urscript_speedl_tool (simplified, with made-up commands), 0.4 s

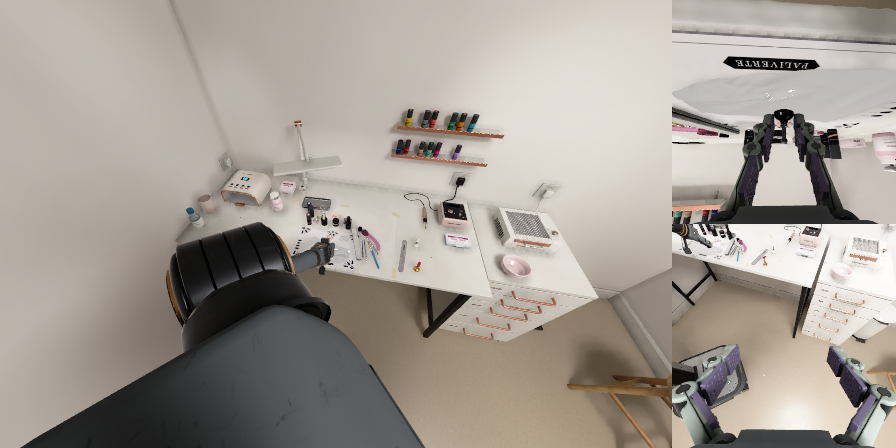R 531 582 -93, -10 62 78, 99 0 13, 106. L -37 825 606, 8 71 70, -99 0 12, 25. Camera 1600, 0 75 67, 100 0 0

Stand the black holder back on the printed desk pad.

right: speedl(in_tool([-0.001, 0.000, -0.001, 0.00, 0.00, 0.00]), a=5)
right: rq_move(0)
left: speedl(in_tool([0.000, 0.000, 0.001, 0.00, 0.00, 0.00]), a=5)
left: rq_move(160)
